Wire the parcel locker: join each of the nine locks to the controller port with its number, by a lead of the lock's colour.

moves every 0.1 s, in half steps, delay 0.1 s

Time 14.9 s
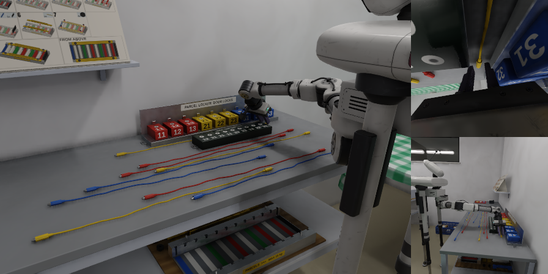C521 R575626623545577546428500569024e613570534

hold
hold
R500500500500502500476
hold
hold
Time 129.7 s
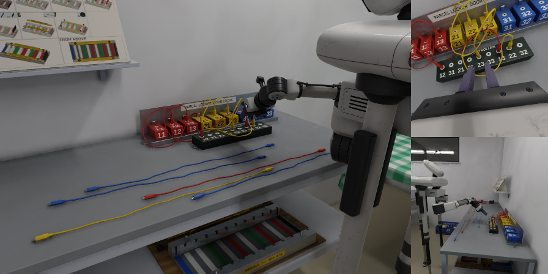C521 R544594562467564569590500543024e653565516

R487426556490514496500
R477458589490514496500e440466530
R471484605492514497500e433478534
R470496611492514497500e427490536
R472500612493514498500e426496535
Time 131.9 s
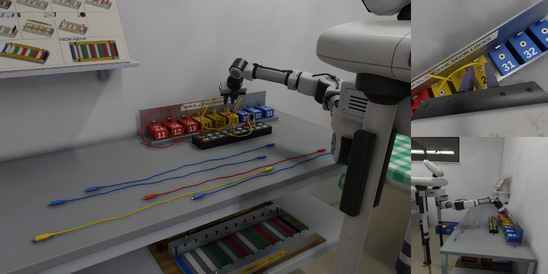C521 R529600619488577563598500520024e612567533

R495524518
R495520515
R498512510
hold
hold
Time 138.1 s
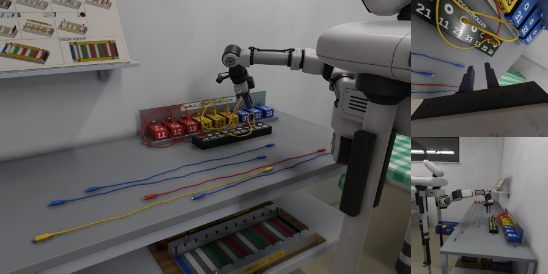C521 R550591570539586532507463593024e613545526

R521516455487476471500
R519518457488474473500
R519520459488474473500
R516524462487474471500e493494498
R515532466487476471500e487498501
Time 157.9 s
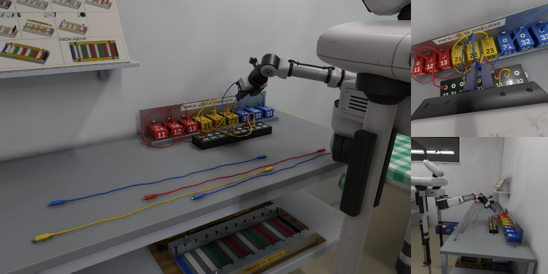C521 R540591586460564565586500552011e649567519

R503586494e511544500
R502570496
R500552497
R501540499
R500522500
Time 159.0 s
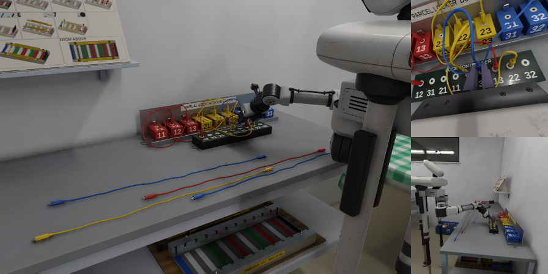C521 R541611586460564565585500552011e650577520

R499524501
R499520501
R500520500
R500522500e500504500
R500528500
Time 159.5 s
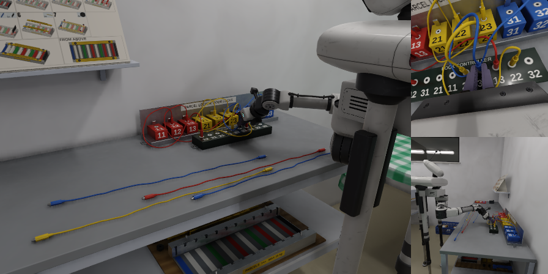C521 R540616586460563566585499552011e650580519

R499532501
R499530501
hold
R499518501
R499512501
R499506501
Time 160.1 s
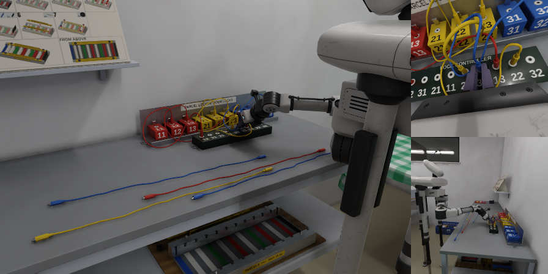C521 R540617586460562567585499552011e650581519

R499500501
hold
hold
hold
hold
R500500500
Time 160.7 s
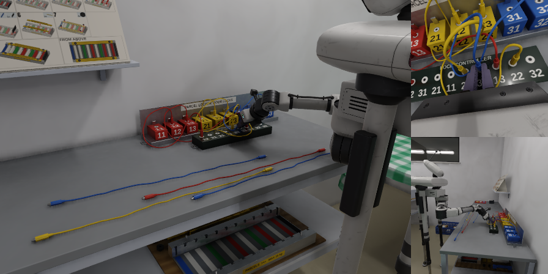C521 R540617586460564566585499552011e650580520

hold
hold
R500500500500500500513
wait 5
R503494494
R507484485
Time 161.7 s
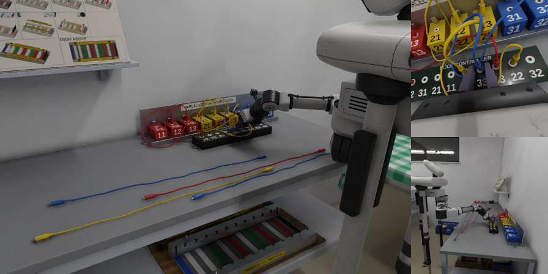C521 R540617586460564566585499552024e650580519

R515474475497498494500
R521466467496492487500
R522464462493486479500e509434486
R522468465492482472500e502424487
R518470466491480467500
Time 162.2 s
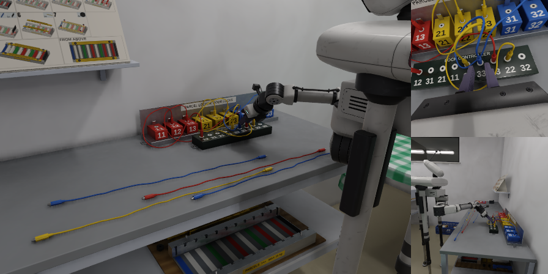C521 R545610579464570561581492558024e653568516

R516474471490480466500
R516474471490480466500
R515476469490480466500
R512480466491480467500
R511486468491482467500
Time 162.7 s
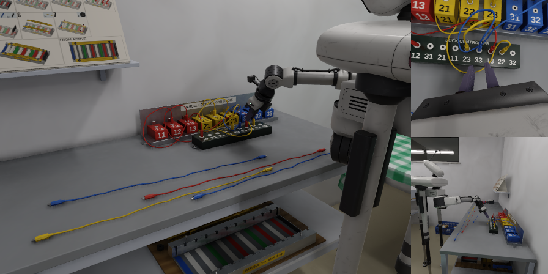C521 R549603570477584549565476572024e649554515

R509490466491482467500e473484512
R505492465490480466500e470492518
R504498463490480466500e466494519
R502500462490480466500e463500522
R501504460491482467500e463502522
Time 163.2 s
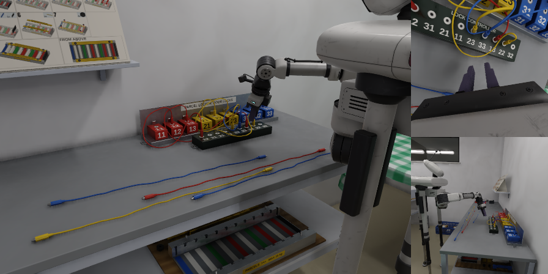C521 R551601562495592540543466584024e641551519

R498506460491482467500
R495510460490480466500
R495510460490480466500
R494512459491480467500
R494514459491480467500
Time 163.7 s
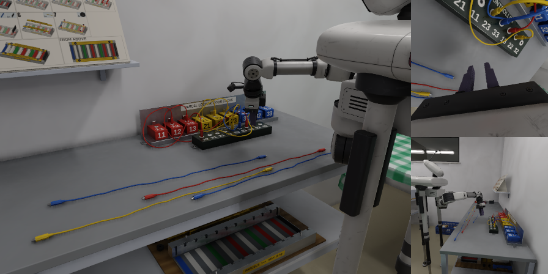C521 R550603552516593533517465592024e630548523

R493514457490480466500
R493514457490482466500
R493512457491482467500e439484508
R492512460491480467500e440486507
R492512460490480466500e438490507
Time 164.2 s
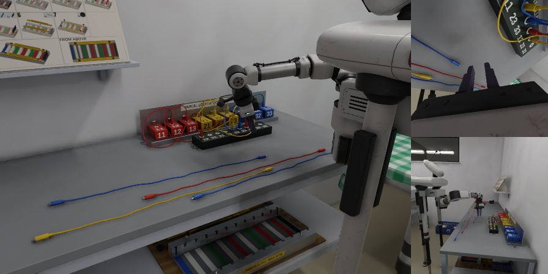C521 R549606541537588530492471595024e615544526

R492512460488480467500
R491512459489482469500
R491512459491482467500
R491512459491480467500e432500501
R491514462490480466500e431488494
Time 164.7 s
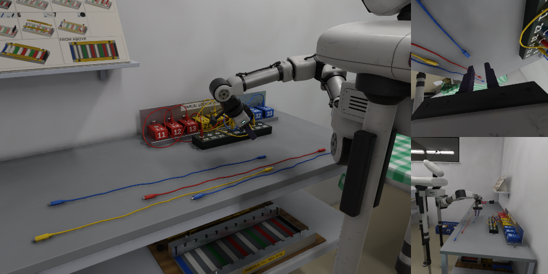C521 R546609531556577531469485594024e599544527

R492518463489482469500e431482488
R494522467492484472500e434488489
R495528477495488480500e451500495
R497532489e470512501
R499528496e489514505
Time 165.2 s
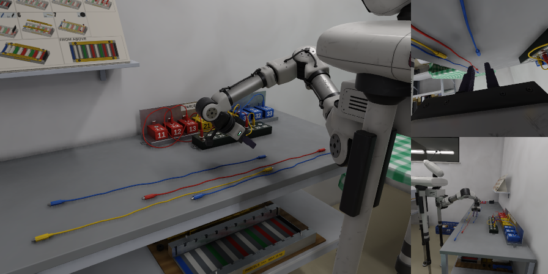C521 R545615523568564535454500589024e585543525

Re497508503
hold
hold
hold
hold
R511506509
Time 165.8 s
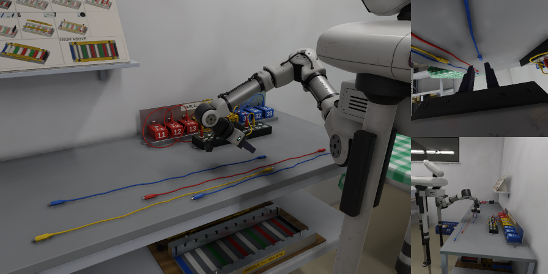C521 R545617523568564535455500589024e584544526

R525512515
R540520522
R545524527
R539526524
R529526516
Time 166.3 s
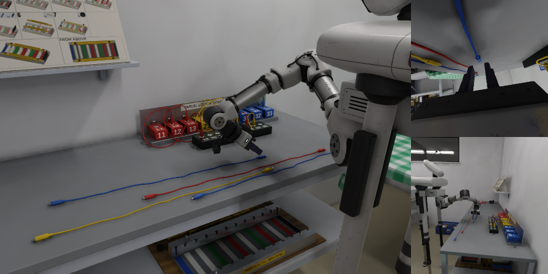C521 R553622528568564535455500589024e593545527

R517526509e508506503
R510524504
R504514502
hold
hold
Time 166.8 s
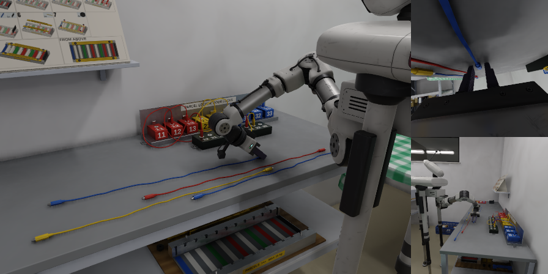C521 R556627529568564535455500589024e594547528

R500500500500500500476
hold
hold
hold
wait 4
R500484500500502503500
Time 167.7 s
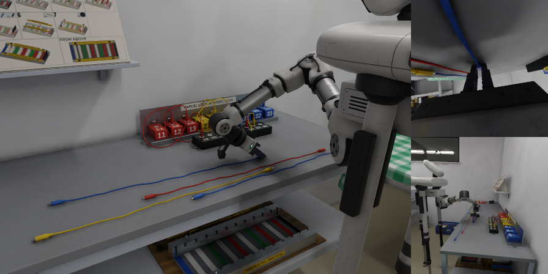C521 R556627529568564535455500589011e594547528

R500466503500506508500
R500442506502510517500
R500428511502512523500
R499420525502516528500
R498420541503518533500e577484485
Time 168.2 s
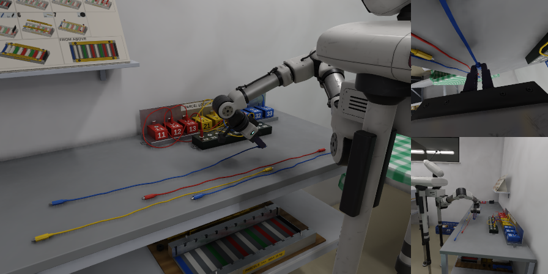C521 R556613532560574530463492593011e605539524

R497426552505520534500e575498489
R497432558505520534500
R497438564505520534500
R494444566505518534500
R495454571503518535500
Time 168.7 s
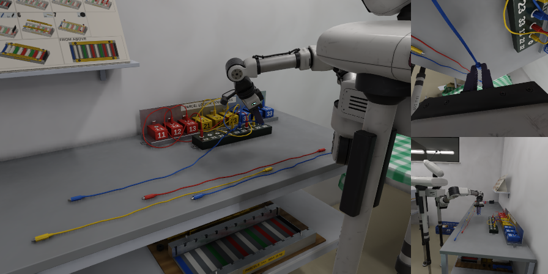C521 R555595546540588524483481597011e621538521

R495462573505518537500e538510494
R495468576506520536500e533512497
R494472578506520536500e524516499
R491480580505520534500e521526505
R491484583505518534500e517528506
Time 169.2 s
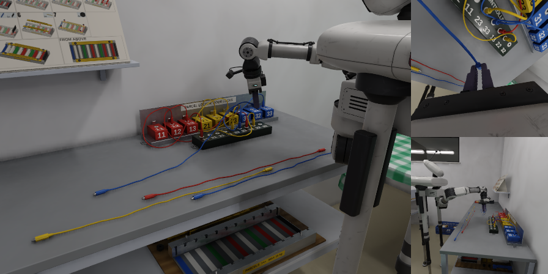C521 R553587565515596523507476597011e628542521

R492488585506518536500e514528509
R494488586506518536500e514532509
R492492588505520537500e507532513
R491494589503520535500
R492496590506520536500
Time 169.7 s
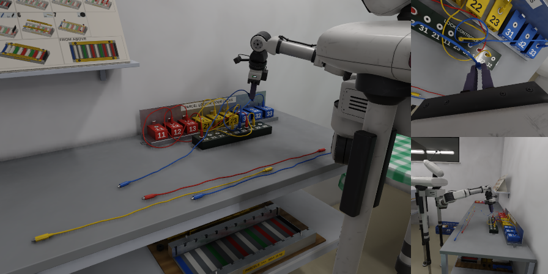C521 R551585587489596525530479593011e630550524

R492496590506518536500
R492494590506518536500e494536514
R492494590505520534500e488534514
R492494590505520534500e484530512
R491496589505520537500e481534515
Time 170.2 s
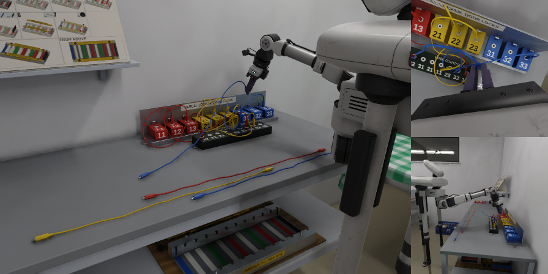C521 R549583610466588532550488586011e628559528

R491506589506518536500e480540516
R489522585506518533500e478544518
R489550566504514524500e484548512
R486574544502508514500e491552508
R487580521e498548507
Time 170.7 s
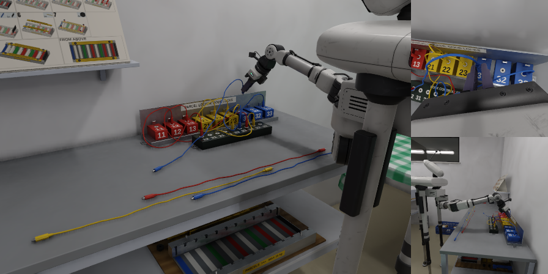C521 R547592628451577540562499578011e623571531

R490574510e500538506
R493558501
R499544499
R499522499
hold
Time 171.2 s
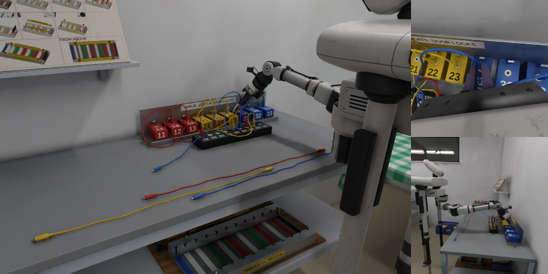C521 R545605630450577541563499578011e624578532

hold
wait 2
R500508500
R499516501
R499522501
R499520501
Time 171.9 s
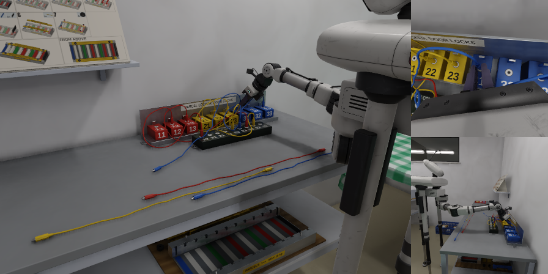C521 R545607630450577541563499578011e624579532

R500520500
R500522500
R500528500499500501500
R499532501
R499530501
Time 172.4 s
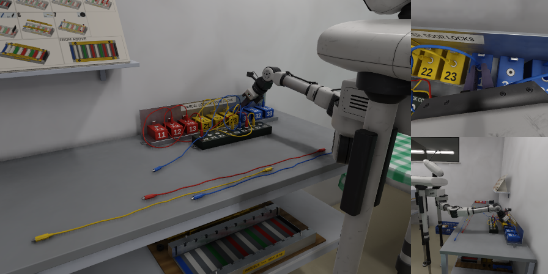C521 R545610630449575542563499578011e625582532

hold
R500516500
R500510500
R500504500
R500500500497500497500
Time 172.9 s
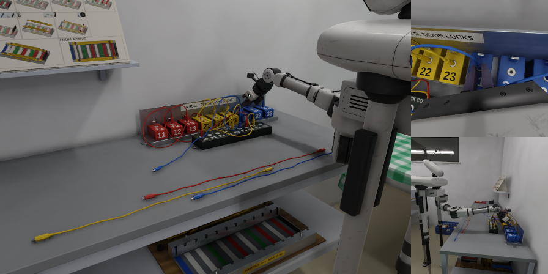C521 R545611630449575541563499578011e625582532

R500498500
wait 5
R500498500500500500513
hold
hold
hold
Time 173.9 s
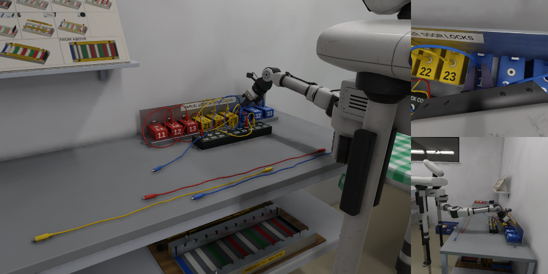C521 R545611630450576541563500578011e624581532

hold
hold
R501500499
R509490495
R514476489
R522452482494506500500e520466492
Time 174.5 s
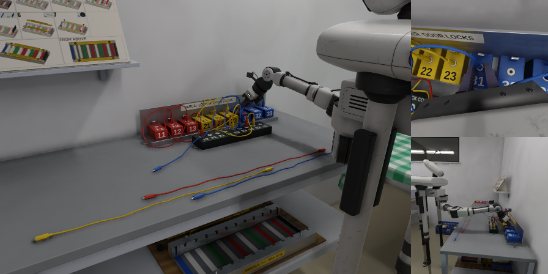C521 R546609629450576541563499578024e626581531

R526434478486510500500e510448496
R525420474477516497500e494436497
R516416468472520496500e482430498
R498436455469524496500
R479456443468524495500
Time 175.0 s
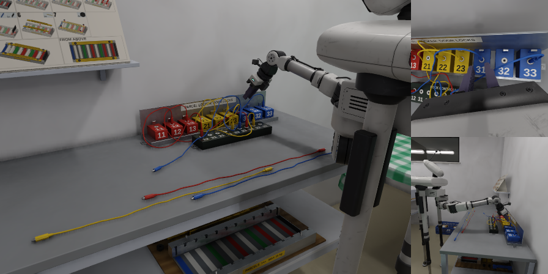C521 R551592623456583534572510569024e625566530

R456478428468522495500
R444492421469522496500
R436502415469524496500e477480502
R434506414469524496500e473480504
R433506412468524495500e469482502
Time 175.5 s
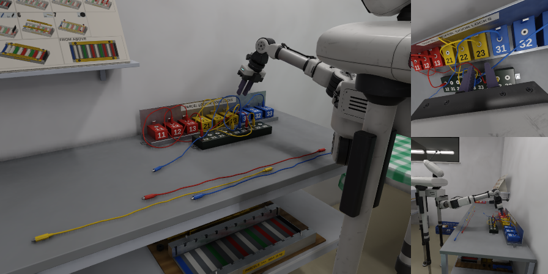C521 R539588604465592518585523548024e619560530

R433506412466522496500e465488503
R433504412469522496500
R433504412469524496500
R433504412469524496500
R430504412466524496500e457498505
